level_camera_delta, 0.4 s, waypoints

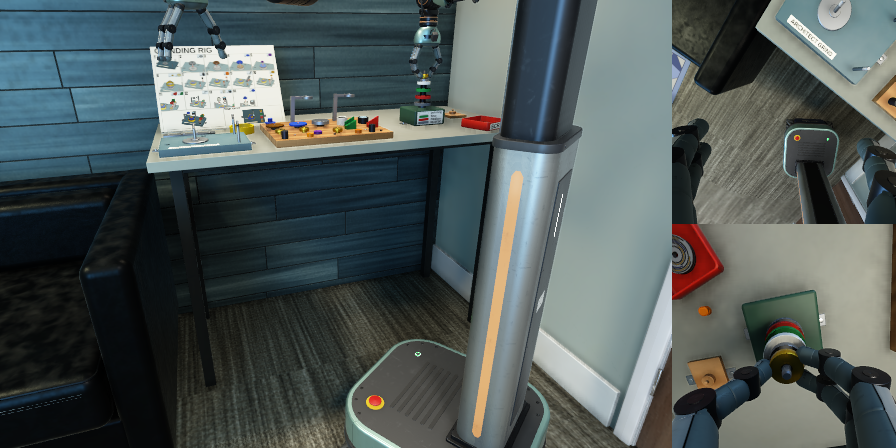R 308 105 1567, -1 100 0, -98 -1 -18, 18, tips 0 -18 145, 12 18 146, -12 17 146. L -310 19 1005, 0 100 0, 62 0 79, 126, tips 0 75 145, 12 -74 147, -12 -74 147. Base. Camera 1124, 0 39 92, 100 1 0

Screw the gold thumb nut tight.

R500500500500527500486t500536478i500469485m500469485 L500500500500500500500 B499500500
